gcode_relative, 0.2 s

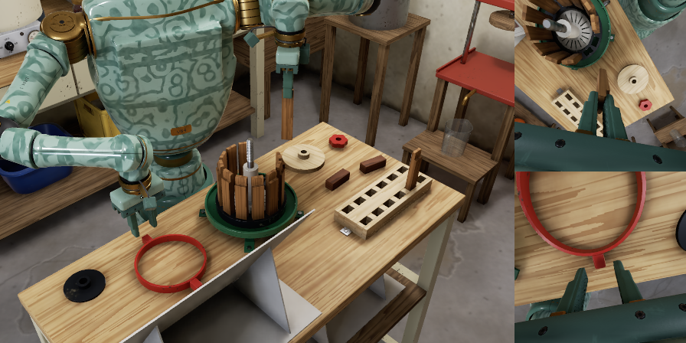R 455 -181 58, 0 0 -100, 35 -94 0, 38. L 406 202 303, 0 1 -100, -87 50 0, 9. Base. Camera 1391 -283 921, -73 30 -61, 39 92 -1

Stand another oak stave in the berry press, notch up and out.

T2 G91 G1 X-1.4 Y-42.1 Z10.9 A-0.2 B-0.3 C-5.6 S0.0
